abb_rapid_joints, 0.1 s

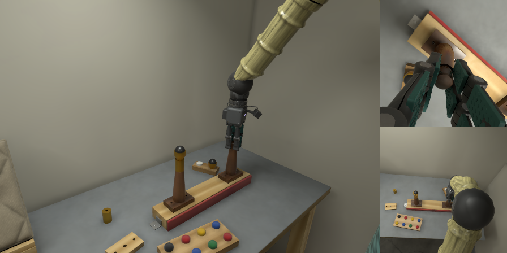R joints 150 9 -10 110 -5 -38 -31, 681 -372 186, 1 0 -100, -36 93 -1, 19. Torso joints 640. Camera 187 347 581, 66 -65 -36, -69 -72 3
MoveAbsJ [149.7,9.1,-10.2,110.4,-4.6,-37.8,-30.7], vmax, fine, tool0;
g_MoveTo 18.8;
Set_torso [640.2];

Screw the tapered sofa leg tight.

MoveAbsJ [148.4,3.9,-14.0,110.3,6.2,-38.0,-13.2], vmax, fine, tool0;
g_MoveTo 16.8;
